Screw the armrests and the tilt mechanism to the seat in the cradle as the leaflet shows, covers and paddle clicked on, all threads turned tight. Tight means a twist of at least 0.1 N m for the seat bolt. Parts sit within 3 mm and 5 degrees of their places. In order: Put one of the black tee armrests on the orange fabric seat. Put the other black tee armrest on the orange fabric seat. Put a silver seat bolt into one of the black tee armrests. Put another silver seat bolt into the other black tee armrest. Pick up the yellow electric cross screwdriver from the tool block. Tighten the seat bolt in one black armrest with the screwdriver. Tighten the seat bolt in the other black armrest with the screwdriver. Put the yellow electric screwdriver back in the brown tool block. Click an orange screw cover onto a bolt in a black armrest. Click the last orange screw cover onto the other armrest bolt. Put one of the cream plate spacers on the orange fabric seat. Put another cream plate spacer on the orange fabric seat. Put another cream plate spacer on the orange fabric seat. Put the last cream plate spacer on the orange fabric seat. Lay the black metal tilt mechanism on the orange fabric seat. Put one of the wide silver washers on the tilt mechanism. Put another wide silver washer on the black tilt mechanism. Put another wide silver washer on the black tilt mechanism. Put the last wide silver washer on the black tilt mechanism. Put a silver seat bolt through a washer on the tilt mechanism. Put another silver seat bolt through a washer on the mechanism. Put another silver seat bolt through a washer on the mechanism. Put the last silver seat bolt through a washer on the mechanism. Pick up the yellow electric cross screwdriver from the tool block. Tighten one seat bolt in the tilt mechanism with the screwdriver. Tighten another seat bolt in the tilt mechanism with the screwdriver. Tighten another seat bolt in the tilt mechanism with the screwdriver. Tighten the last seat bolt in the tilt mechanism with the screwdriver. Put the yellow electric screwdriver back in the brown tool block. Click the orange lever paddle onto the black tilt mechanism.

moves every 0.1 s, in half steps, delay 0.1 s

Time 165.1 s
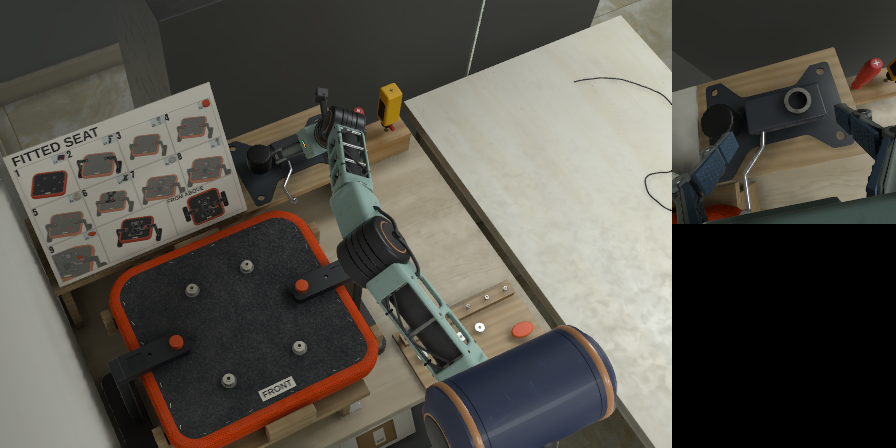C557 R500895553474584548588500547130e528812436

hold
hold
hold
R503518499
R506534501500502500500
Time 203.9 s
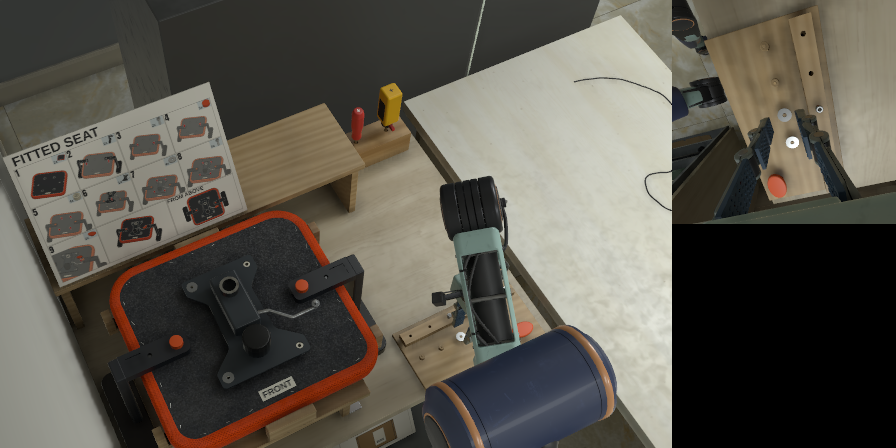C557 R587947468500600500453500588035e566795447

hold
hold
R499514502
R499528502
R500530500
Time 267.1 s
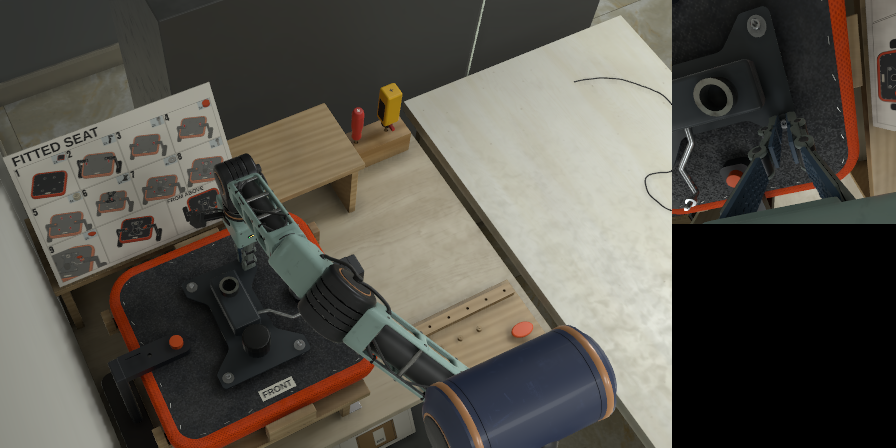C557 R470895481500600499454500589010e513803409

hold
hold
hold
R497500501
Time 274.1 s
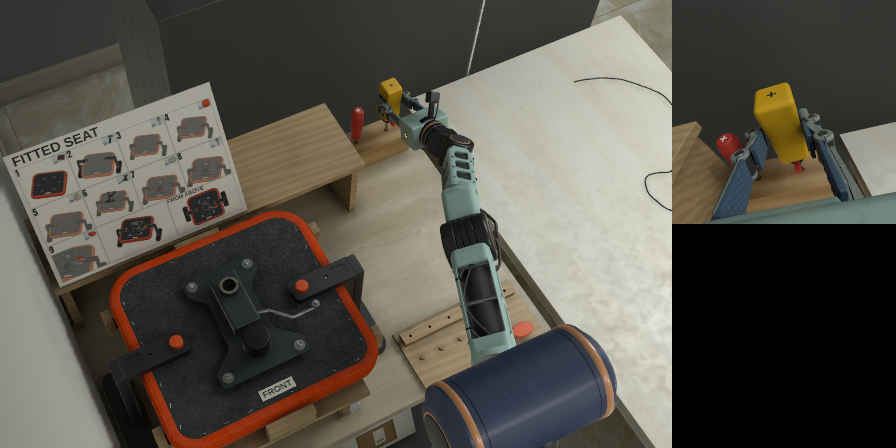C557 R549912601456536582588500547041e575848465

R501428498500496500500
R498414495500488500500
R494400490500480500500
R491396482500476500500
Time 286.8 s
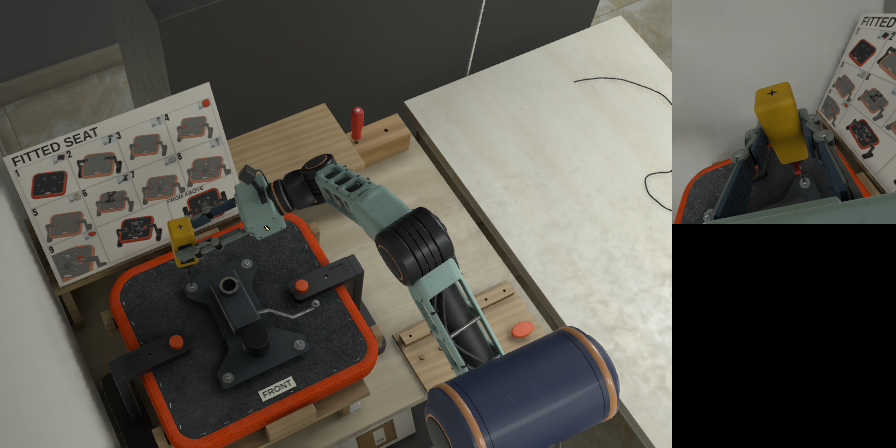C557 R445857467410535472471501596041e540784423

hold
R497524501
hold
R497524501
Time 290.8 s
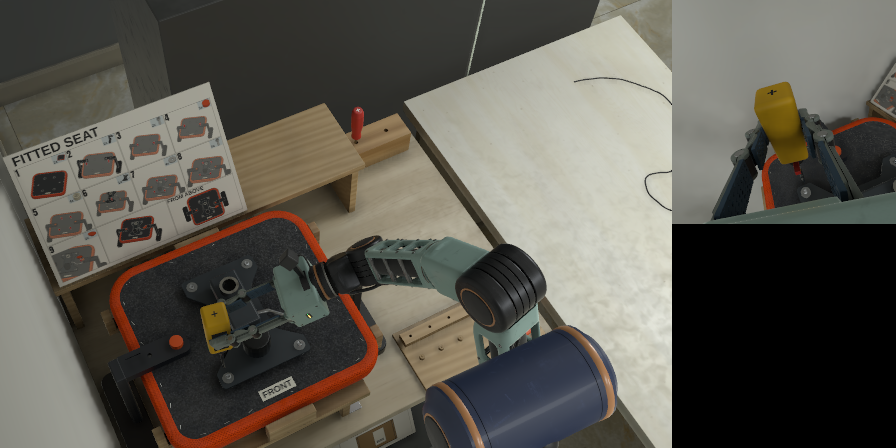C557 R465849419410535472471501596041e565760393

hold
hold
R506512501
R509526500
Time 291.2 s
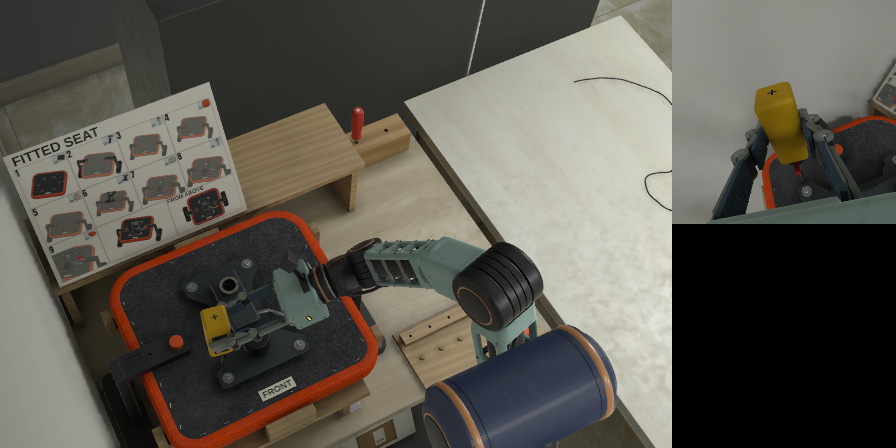C557 R465850419411535472470501596041e564760393

R508526502
R504518502
R503514499e486506502
R501512498
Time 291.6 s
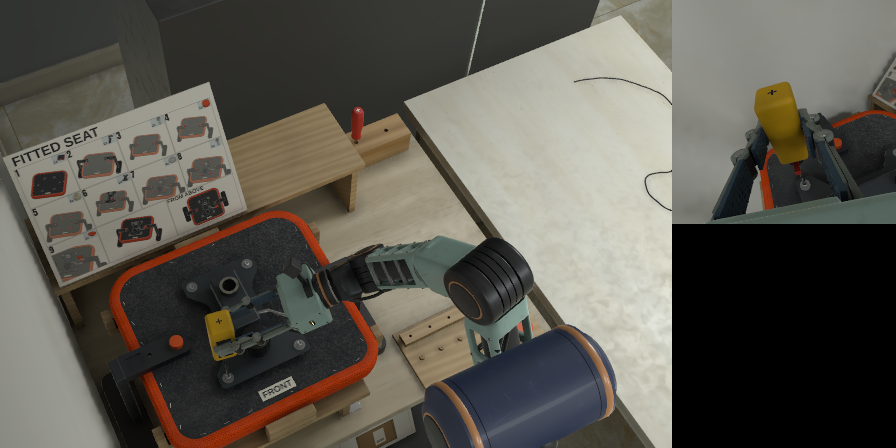C557 R467855419411535472470501596041e562762396

hold
hold
hold
R500502500
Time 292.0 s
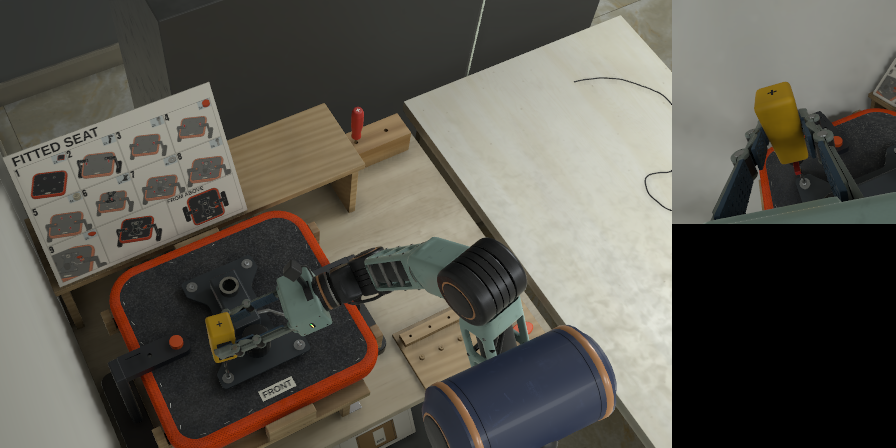C557 R467857419411535472470501596041e560762396

R500508500
R500512500
R500516500
R498518499
R498518499
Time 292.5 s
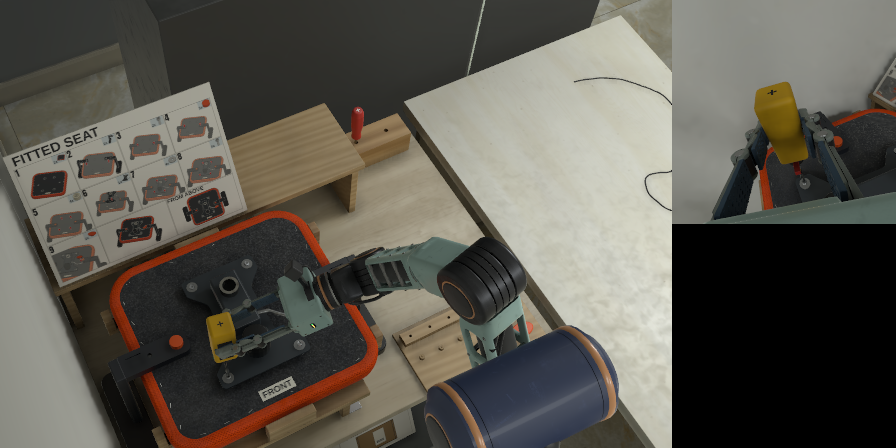C557 R467857419410534472470501595041e559763397

hold
hold
R498518499
hold
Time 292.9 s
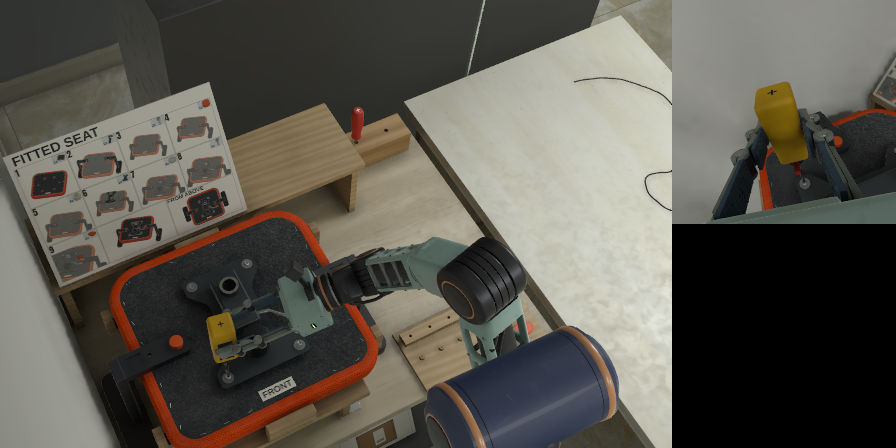C557 R467857419410534472470501595041e559763397

R498518499
hold
R497518501
hold
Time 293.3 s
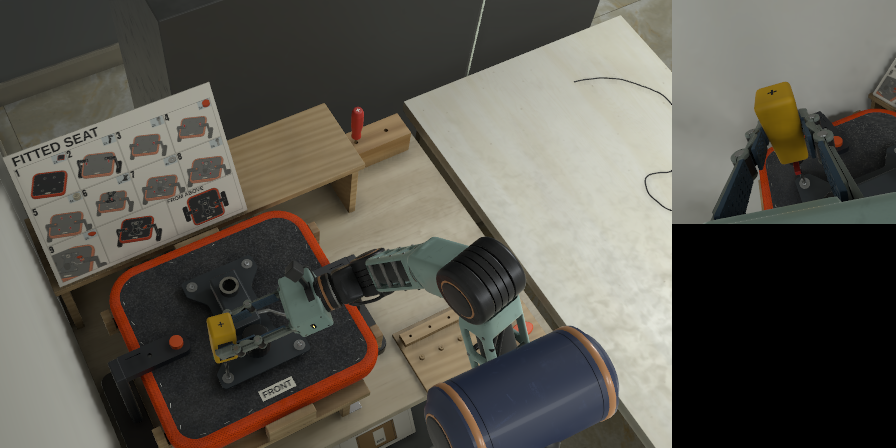C557 R467857419410534472470501595041e559763397

R498518499
R498518499
hold
R498520499
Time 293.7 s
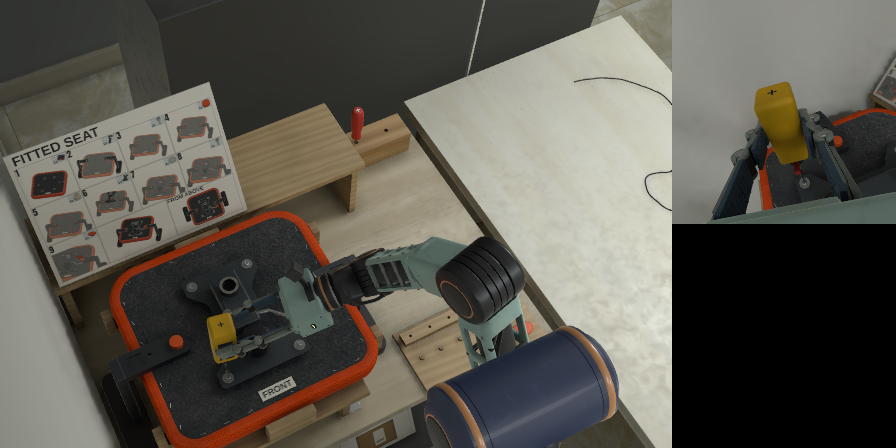C557 R467858419410534472470501595041e559763397

hold
hold
hold
hold
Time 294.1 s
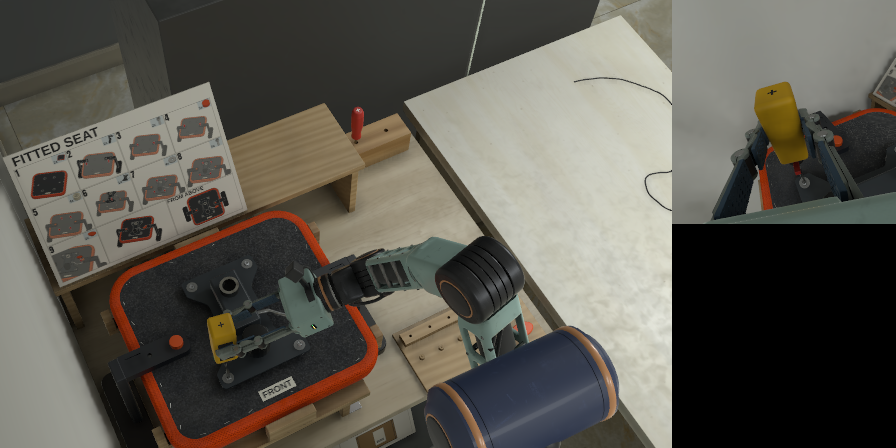C557 R467858419410534472470501595041e559763397

hold
R498518499
R498520499
hold
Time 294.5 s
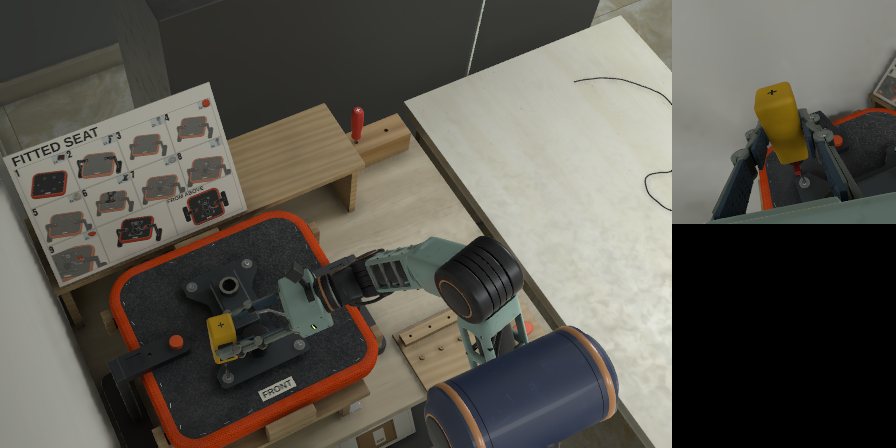C557 R467858419410534472470501595041e559763397

hold
hold
R498518499
hold
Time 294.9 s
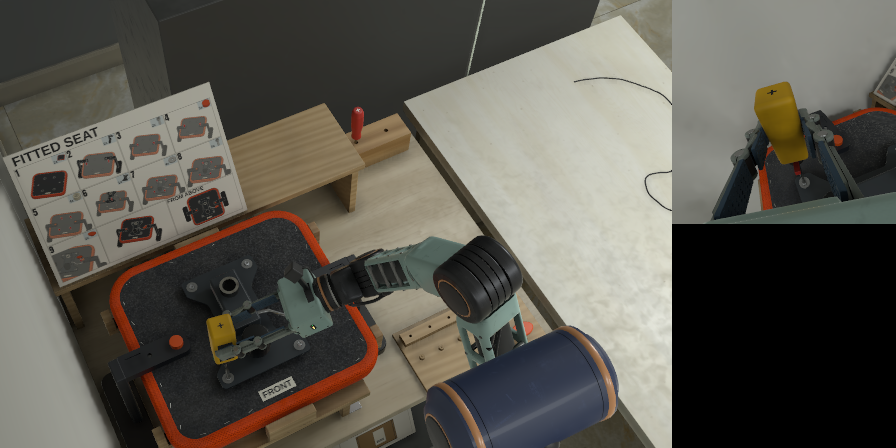C557 R467858419410534471470501595041e558763398

R497520501
R497520501
hold
hold
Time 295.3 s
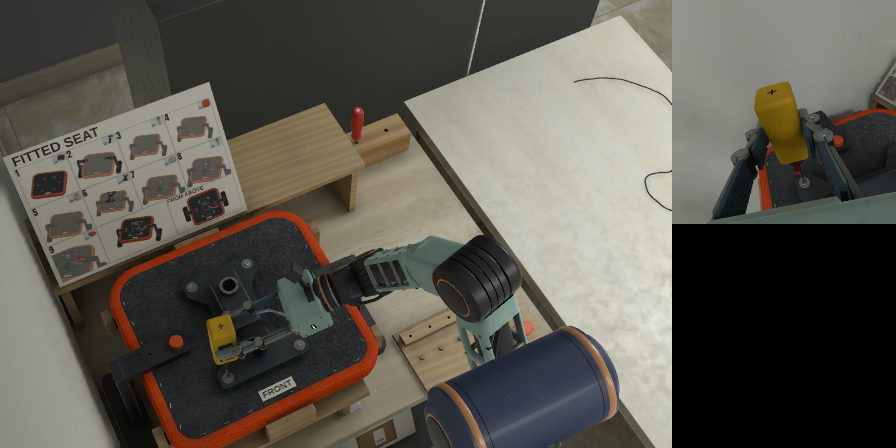C557 R467859419411534470469500595041e558764398

hold
hold
hold
hold
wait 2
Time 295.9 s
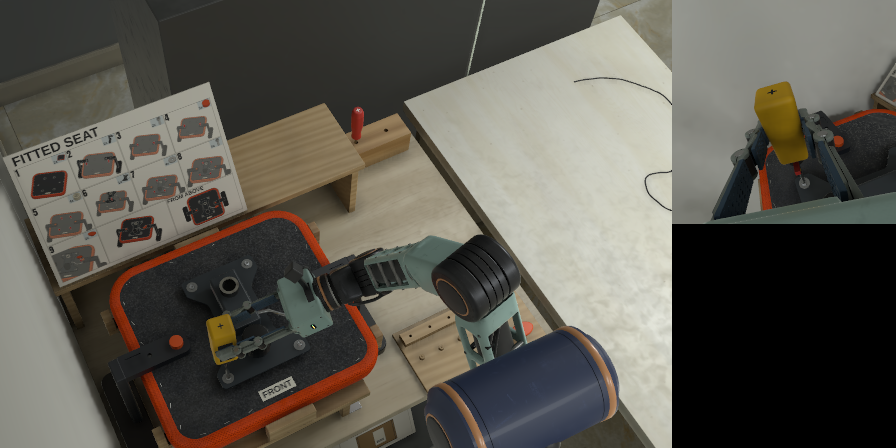C557 R467859419411533470469500595041e558764398

R497516501500498496500
R497514501500494496500
R500504500
R500494500501498498500
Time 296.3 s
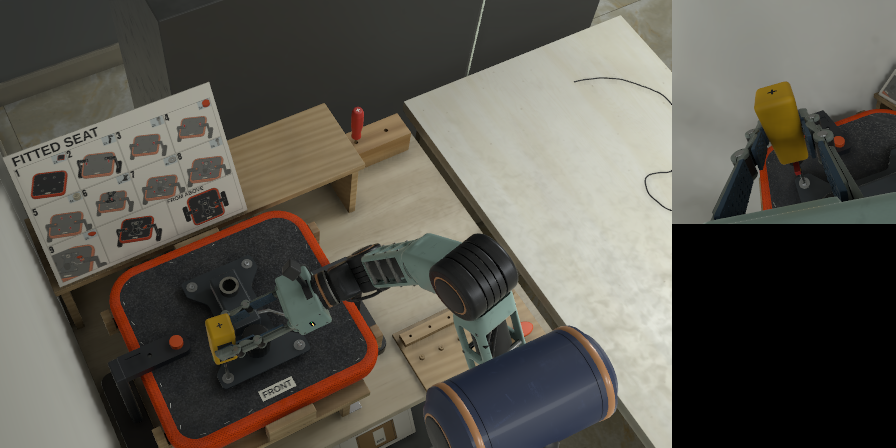C557 R467859419412534468466501594041e557764399

R500484500
R503472499
R504460500
R507450503
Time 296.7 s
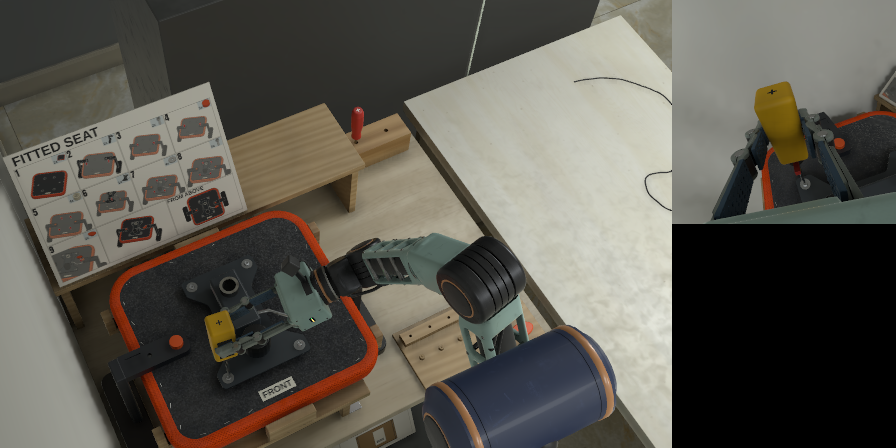C557 R467855419412535468466501594041e560763397

R523438513499502502500
R544430523499504502500
R569448532499504502500
R584472542
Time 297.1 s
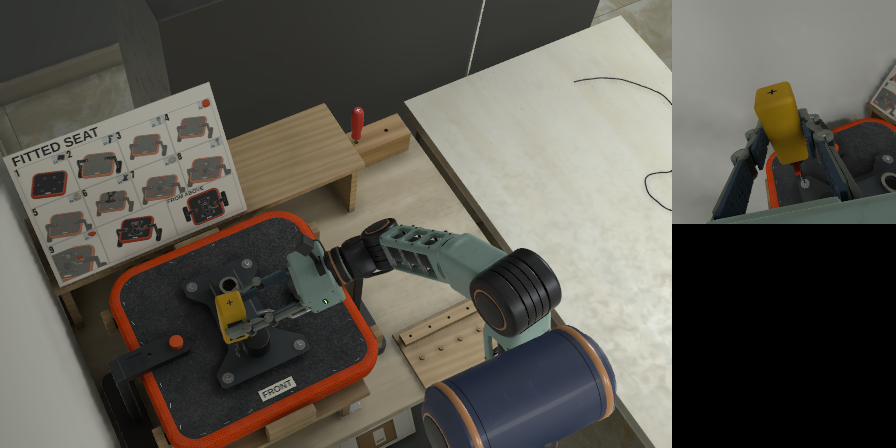C557 R474841423411535470468501595041e570759390

R591498547499504502500
R591518547
R578532537500502500500
R559542530500502500500
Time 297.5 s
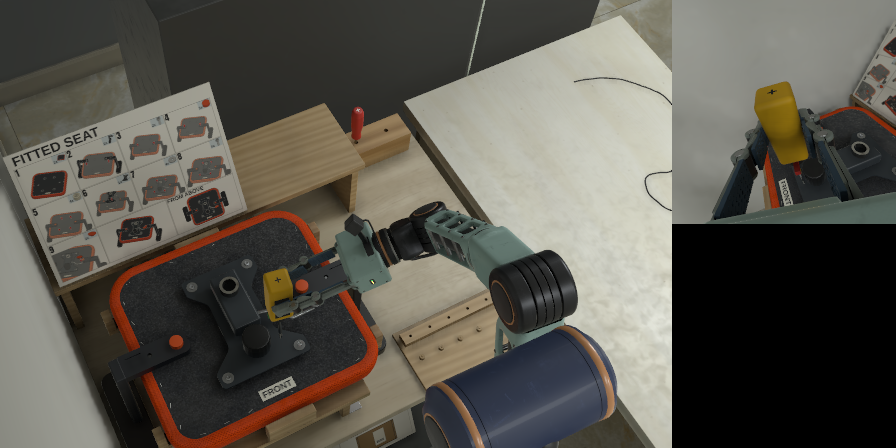C557 R493842432410534472470501596041e575758390

R535540519
R515534509
R504520502
hold
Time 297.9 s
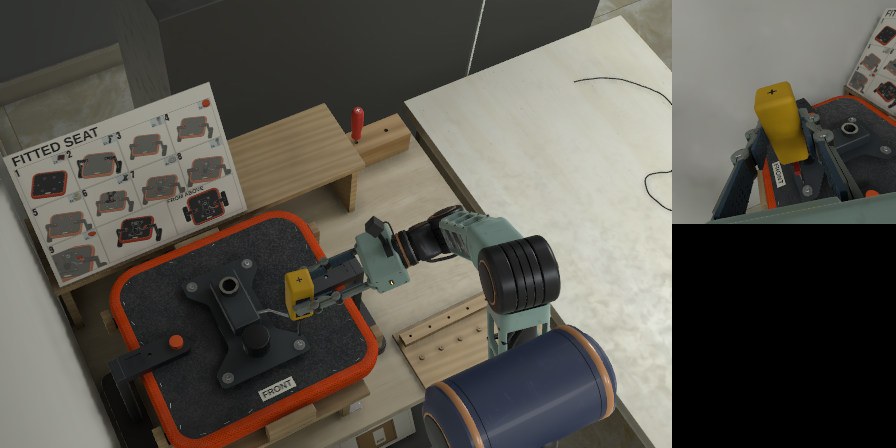C557 R499850436410534472471501596041e572760397

hold
hold
R500514500
R502528501
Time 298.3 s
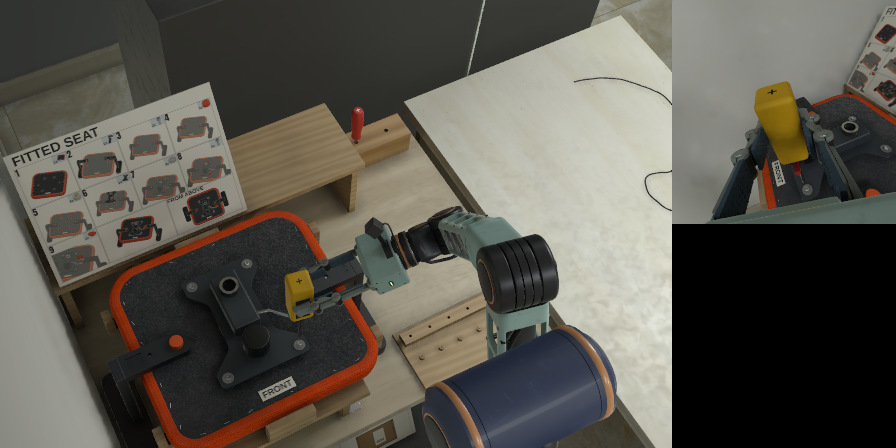C557 R499850436410534473471501596041e571760398

R501528503499500502500
R502520501
R503514499
R501510498
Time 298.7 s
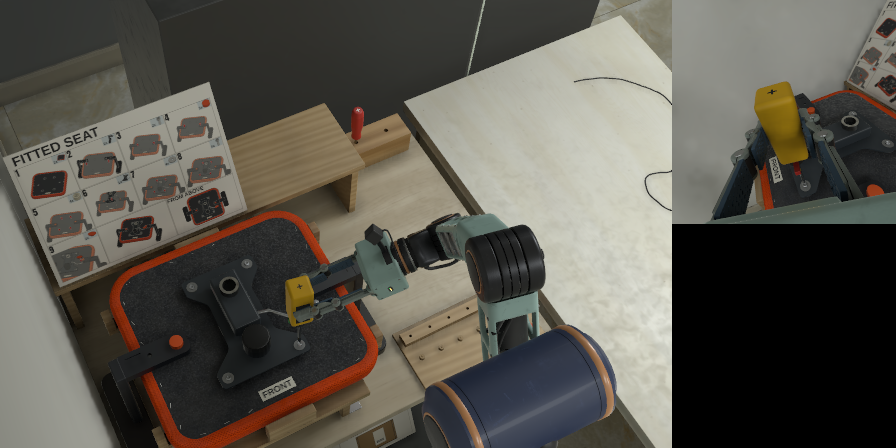C557 R500856436410533472471501596041e568762403

R500504500
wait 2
R500504500
R500508500
R500512500
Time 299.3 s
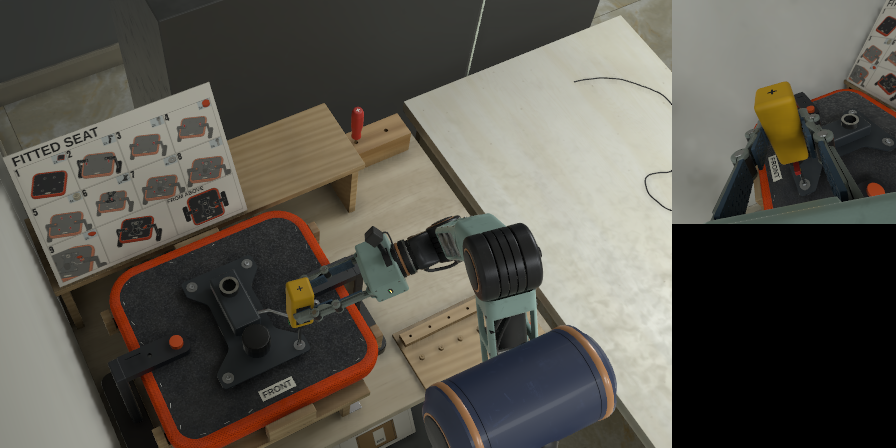C557 R500857436410533472471500596041e567763404

R498514499
R498514499
R498516499
hold
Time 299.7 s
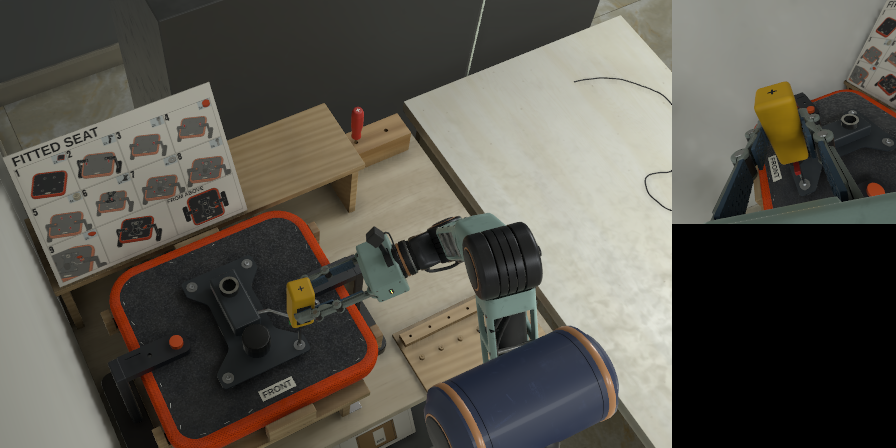C557 R500857436410533472471500596041e567763405

hold
hold
hold
R496516498
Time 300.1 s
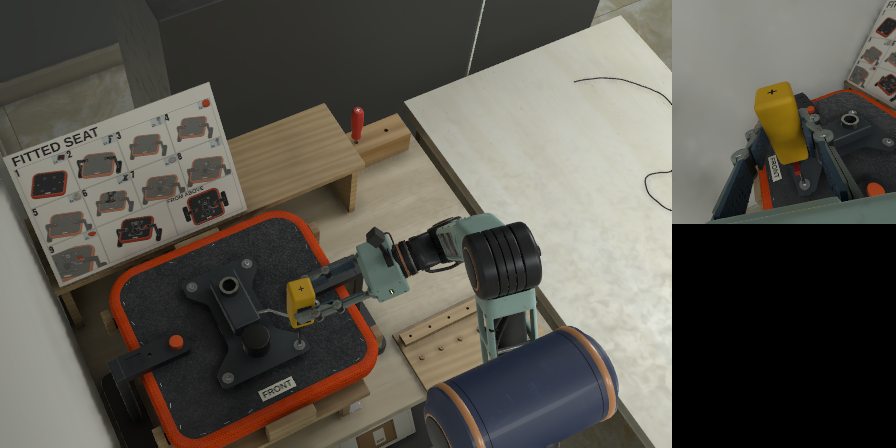C557 R500857436410533472471500596041e567763405

hold
hold
R497516501
hold
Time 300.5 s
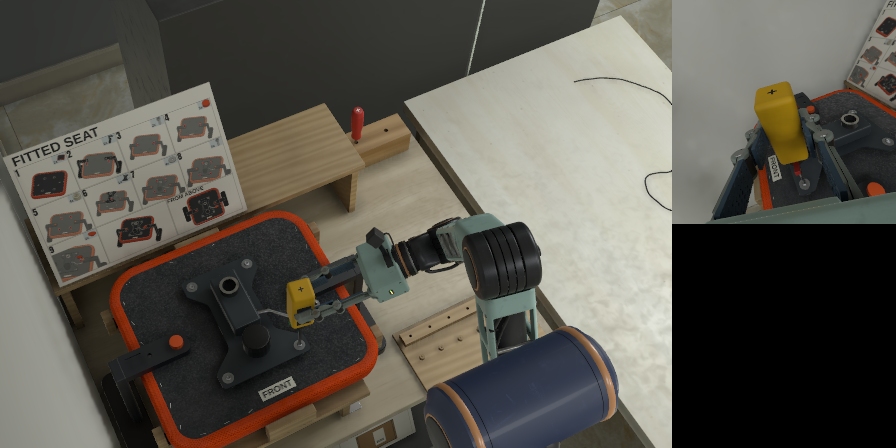C557 R500857436410533472471500596041e567763405

hold
hold
hold
R498516499
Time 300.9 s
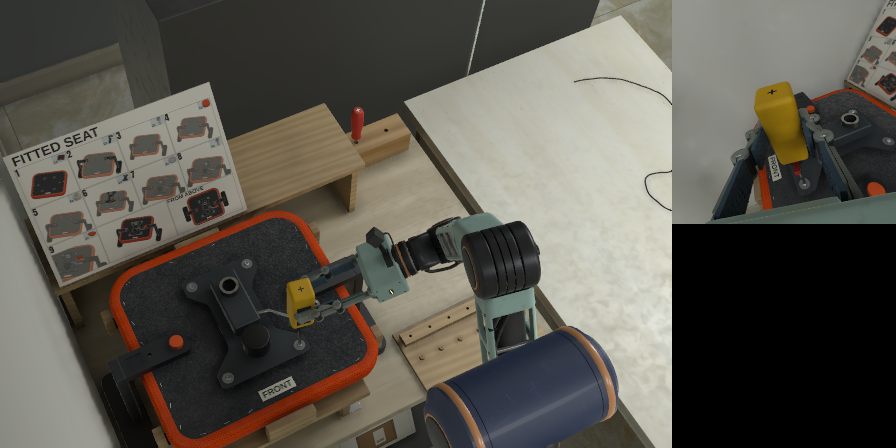C557 R500858436410533472471500596041e567764405

hold
hold
hold
R496516498
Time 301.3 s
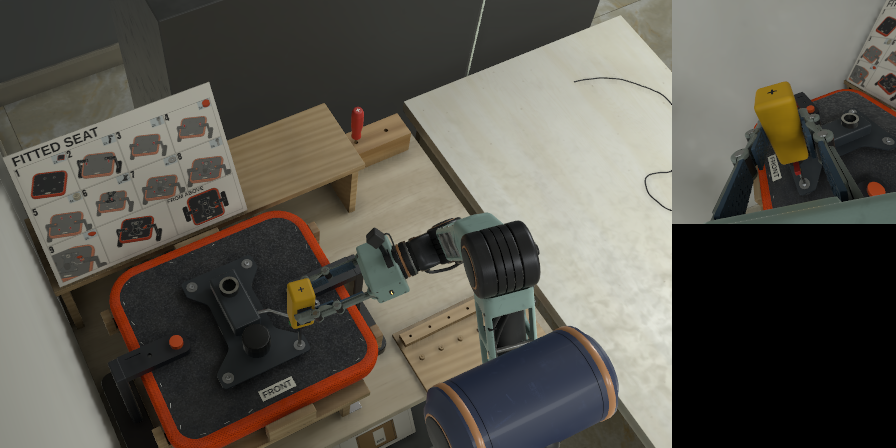C557 R500858436410532472471500596041e567764406

hold
hold
hold
R498516499
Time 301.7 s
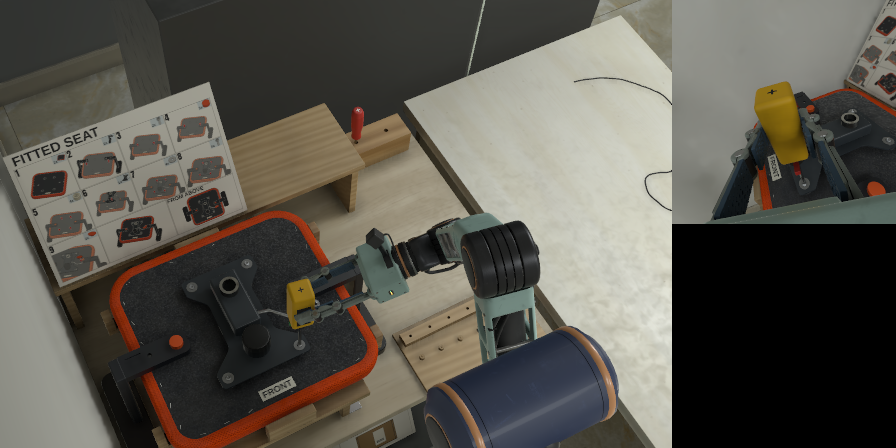C557 R500858436410533472471500596041e567764406

hold
hold
hold
R498514499
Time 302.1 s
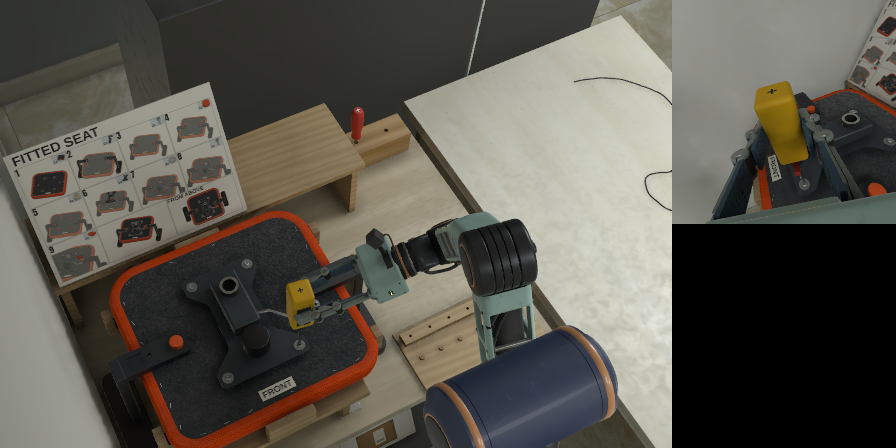C557 R500858436409532472470500596041e566764406

R498516499
hold
hold
hold
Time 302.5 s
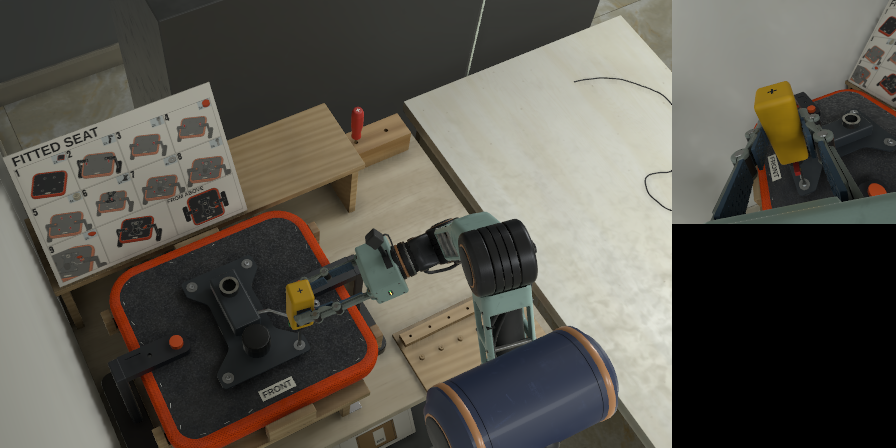C557 R500858436410532471470500595041e566764407

hold
R499518502
hold
hold
hold
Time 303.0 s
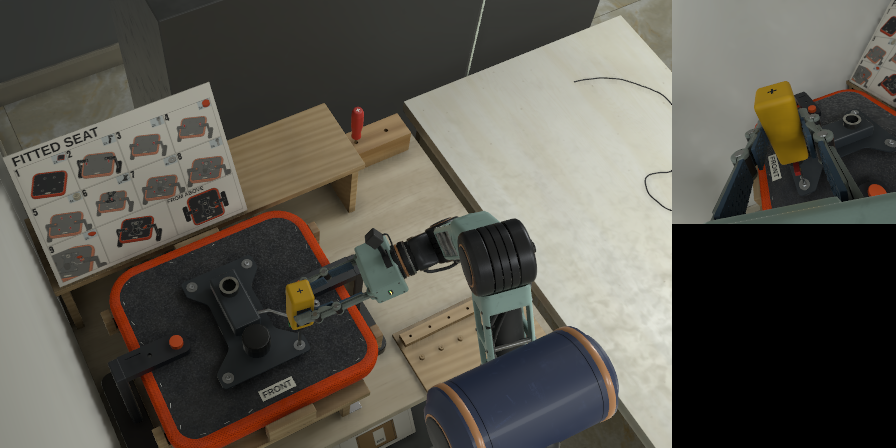C557 R500858436410532471469500595041e566764407

R499516502499500497500
R499512502500494496500
R500502500500494496500
R500492500
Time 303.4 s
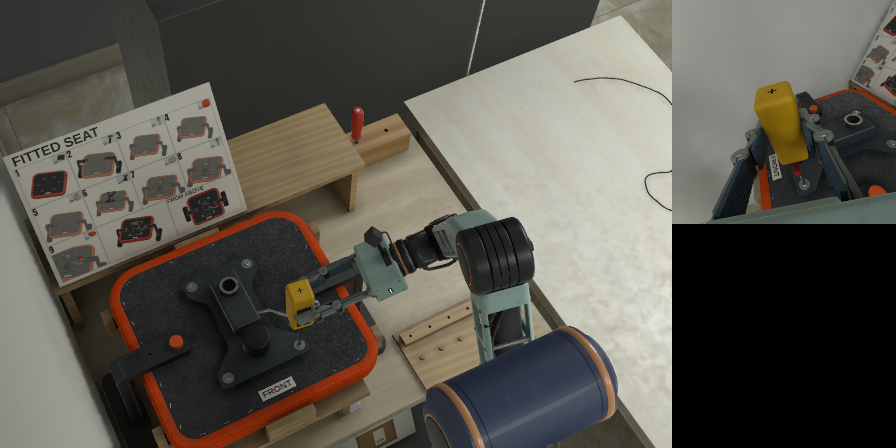C557 R499858436411532468467500594041e565765408

R503482499
R504472502
R502460505500506500500
R504448515499512502500
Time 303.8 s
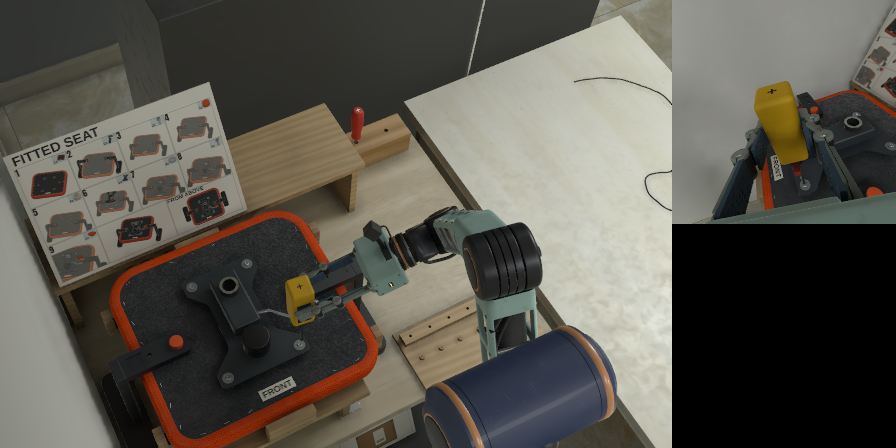C557 R500854437411534469467501594041e567763404

R513438539499516502500
R522436566499520502500
R527450588500522500500
R531468599502524501500
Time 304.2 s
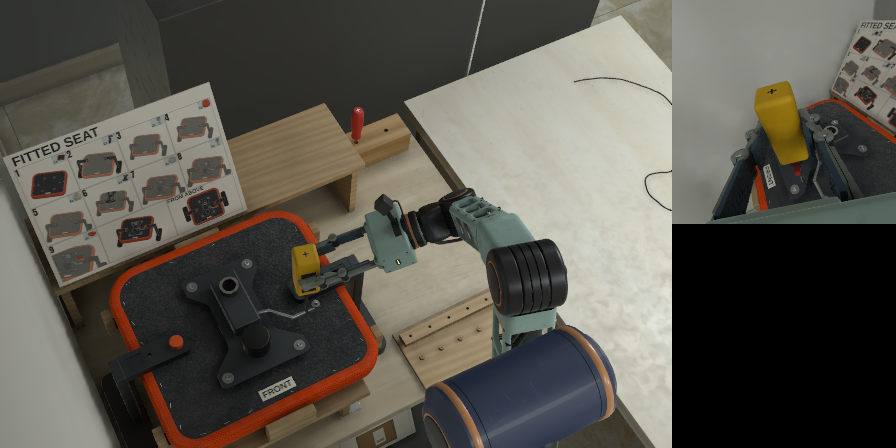C557 R503841447408534480480501598041e574760396

R530484600501524503500
R532494606499524502500
R533502604500524500500
R533506604502524501500
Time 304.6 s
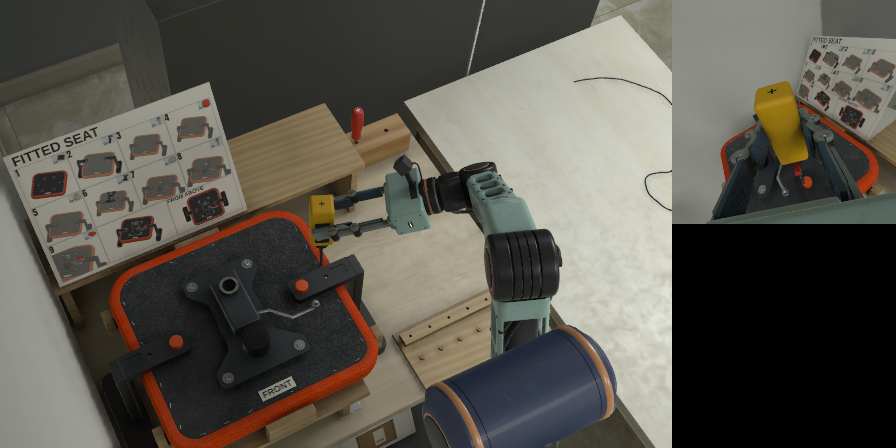C557 R509838470406533497497501600041e573761402

R534510602502524501500
R531516603500524500500
R531518603500526500500
R533520604500526500500e484526548
